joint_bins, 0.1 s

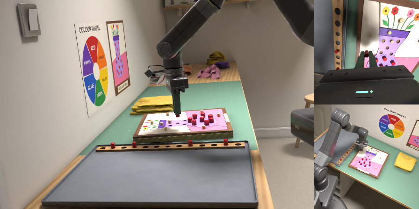R joints 23 47 83 1 49 -22, 519 -261 102, 0 1 -100, -2 -100 -1, 13. Torso joints 430. Base. Camera 733 960 420, -12 -97 -23, -98 14 -10

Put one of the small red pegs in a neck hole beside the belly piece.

136 130 127 129 127 115 18 128 128 128 128
